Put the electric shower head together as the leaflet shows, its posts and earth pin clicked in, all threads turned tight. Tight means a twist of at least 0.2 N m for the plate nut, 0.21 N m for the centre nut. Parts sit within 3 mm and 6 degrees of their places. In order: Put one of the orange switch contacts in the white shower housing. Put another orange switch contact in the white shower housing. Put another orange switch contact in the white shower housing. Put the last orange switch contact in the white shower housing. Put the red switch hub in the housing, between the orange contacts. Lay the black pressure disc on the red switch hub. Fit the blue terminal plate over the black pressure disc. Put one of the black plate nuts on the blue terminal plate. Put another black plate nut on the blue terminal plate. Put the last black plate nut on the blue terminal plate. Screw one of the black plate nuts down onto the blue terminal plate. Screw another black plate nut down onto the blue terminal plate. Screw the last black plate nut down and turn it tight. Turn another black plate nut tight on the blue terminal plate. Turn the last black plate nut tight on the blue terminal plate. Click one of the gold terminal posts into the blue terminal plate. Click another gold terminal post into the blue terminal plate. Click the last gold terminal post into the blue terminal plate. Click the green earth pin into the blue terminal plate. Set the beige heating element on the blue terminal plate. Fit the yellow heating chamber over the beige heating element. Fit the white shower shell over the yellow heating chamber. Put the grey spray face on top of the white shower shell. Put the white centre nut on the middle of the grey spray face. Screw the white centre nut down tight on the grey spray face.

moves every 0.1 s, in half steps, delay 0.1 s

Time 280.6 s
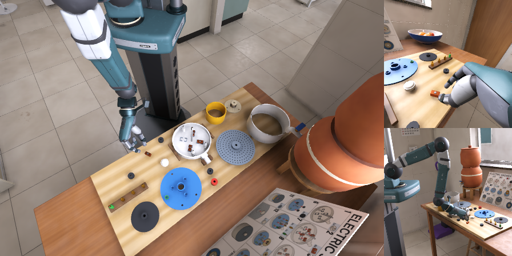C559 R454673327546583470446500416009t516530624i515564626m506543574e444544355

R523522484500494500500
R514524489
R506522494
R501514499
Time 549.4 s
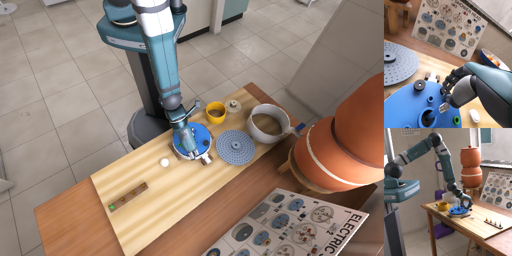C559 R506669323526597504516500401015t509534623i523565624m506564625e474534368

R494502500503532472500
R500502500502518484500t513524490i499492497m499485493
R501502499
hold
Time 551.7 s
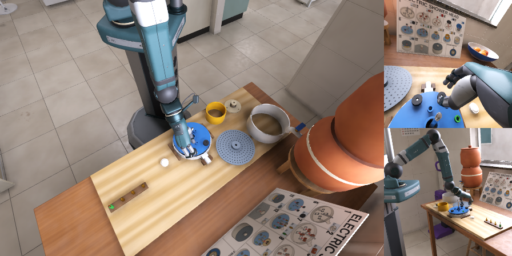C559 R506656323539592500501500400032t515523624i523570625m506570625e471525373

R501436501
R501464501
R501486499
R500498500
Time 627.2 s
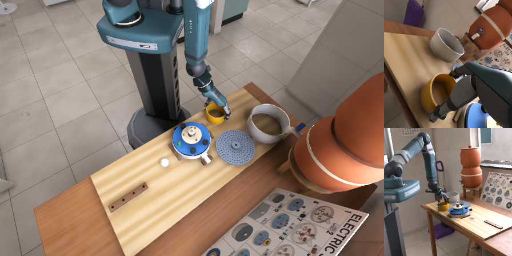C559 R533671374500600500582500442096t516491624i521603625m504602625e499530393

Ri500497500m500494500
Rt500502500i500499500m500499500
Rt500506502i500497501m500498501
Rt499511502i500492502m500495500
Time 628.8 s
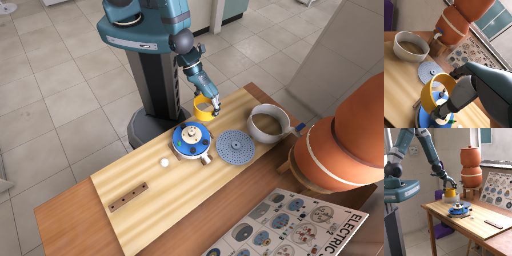C559 R514634350501600500563500422088t515495624i521599626m504598625e467503398

R449546441499516501500
R472562468499508501500
R488564487
R493556496500502500500
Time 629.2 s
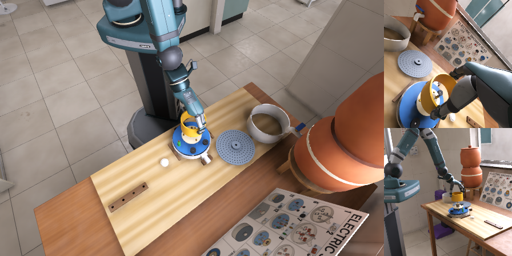C559 R505644340500600500554500416088t515495624i521599626m504598625e469510387

R496546498
R497532500
R500516500
hold
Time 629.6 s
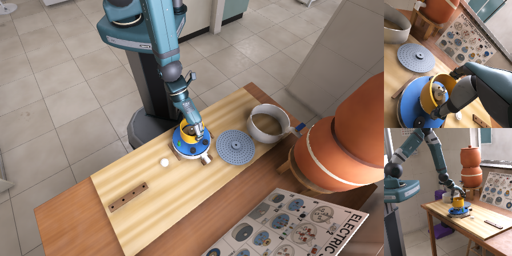C559 R505653340500600500554500416088t515495624i521599626m504598625e472516383

hold
hold
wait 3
R499508501
R500516503
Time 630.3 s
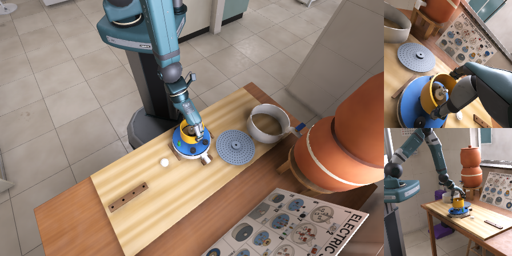C559 R505653340500600500554500416088t515495624i521599626m504598625e473516382

R500518503
R500512500
R500506500
hold
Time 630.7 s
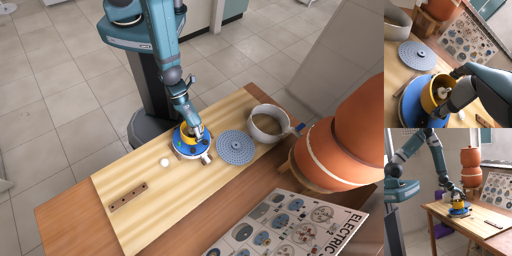C559 R505656340500600500554500416088t515495624i521599626m504598625e474518381

hold
hold
R500512500
R500522500
R500524500
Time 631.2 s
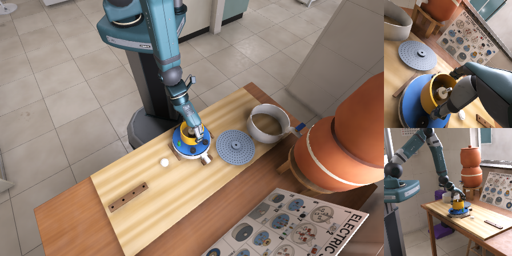C559 R505658340500600500554500416088t515495624i521599626m504598625e475520379

R500520500
R500510500
hold
hold
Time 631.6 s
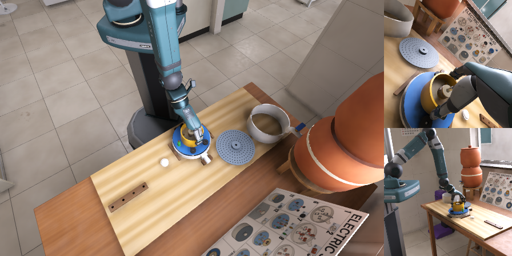C559 R505661340500600500554500416088t515495624i521599626m504598625e476523378

hold
R500500500t500511502i500493501m501495500
Rt500504500i500498500m500498500
Rt500499500i500501500m500501500
Rt500497500i500503500m500503500
Rt500496500i500504500m500505500
Rt500492498i500509497m500510499
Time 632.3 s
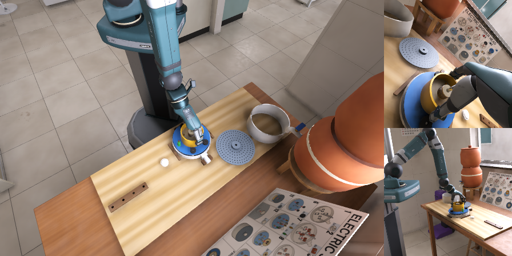C559 R505661340500600500554500416096t515490624i521603625m504601625e476523378

Ri500509496
Rt500496498i500504498m500505499
Rt501500500i500499500
Rt500501500i500498501
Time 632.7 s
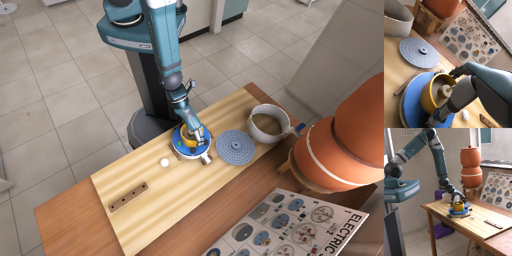C559 R505661340500600500554500416096t515485622i521609623m504609624e476523378

hold
hold
R501478501500498500500t500494497i500505497m501506497
R511458506500496500500
R549454520500488500500t500495497i500505497
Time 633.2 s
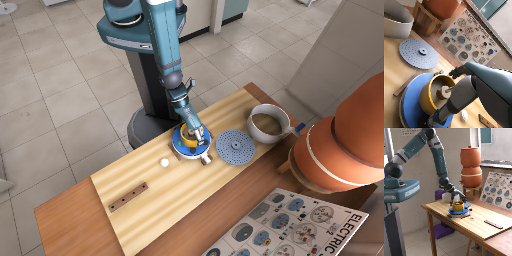C559 R506657340500600500555500416096t515481620i521612621m504613622e475519380

R587464533500478500500m500501499
R617478538500472500500
R629488540500472500500
R632496543500472500500
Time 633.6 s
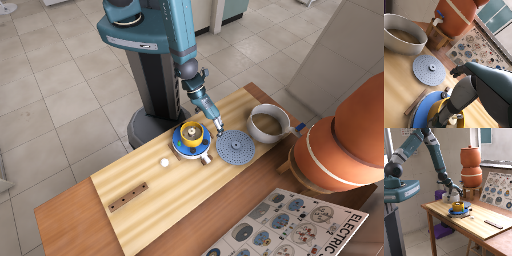C559 R527652347500600500569500428096t515480618i521614619m504614621e482517389

R633500544500474500500
R636502544501476499500
R635502543501478499500
R635502540499478499500
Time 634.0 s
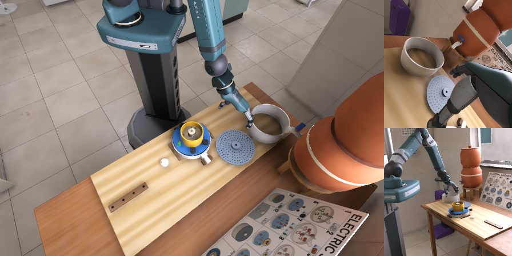C559 R555652355499600500581501441096t515480618i521614619m504614621e494523395

R634504536499480499500
R631508524501484499500
R624512511501488499500
R609520493
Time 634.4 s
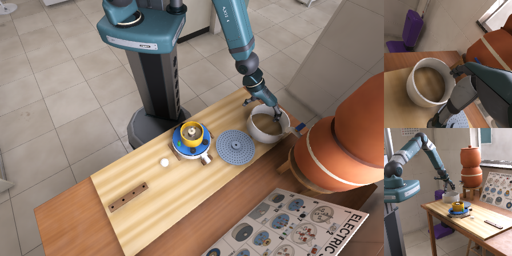C559 R582653360499600501588501452096t515480618i521614619m504614621e504534398

R590526478500496497500
R557532479
R527534488
R507522496
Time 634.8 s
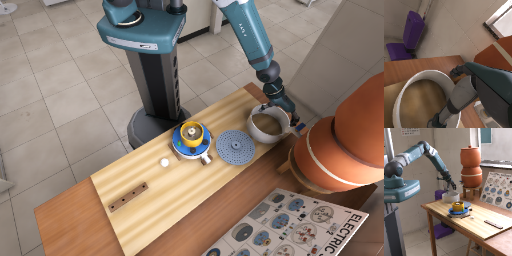C559 R595659357499600501588501453096t515480618i521614619m504614621e510547397

hold
R499502499
hold
hold
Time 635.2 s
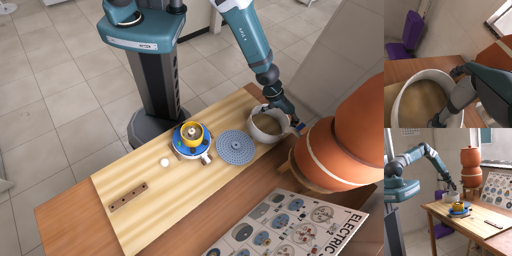C559 R595661357500600500588500453096t515480618i521614619m504614621e510548397

hold
hold
R483498508500500500500
R469498513
R474498511
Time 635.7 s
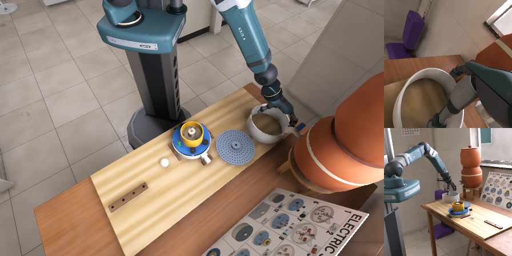C559 R592661358500600500588500453096t515480618i521614619m504614621e510545397

hold
hold
hold
hold
